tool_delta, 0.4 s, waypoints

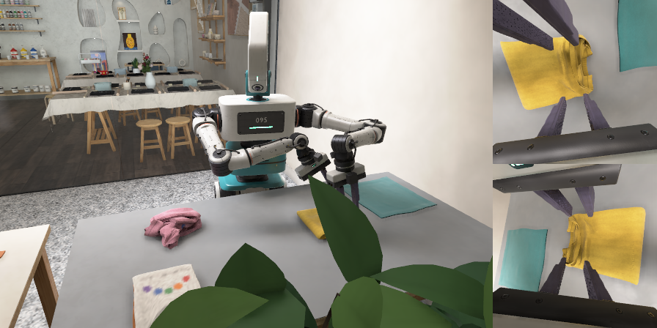R 331 611 1148, 51 86 -6, -83 48 -28, 41. L 381 610 1030, 21 98 -5, 93 -18 32, 41. Base. Camera 1478, 0 38 92, 100 0 0

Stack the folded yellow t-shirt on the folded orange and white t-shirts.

R505557477495500499500 L499434495486502502500 B500500500
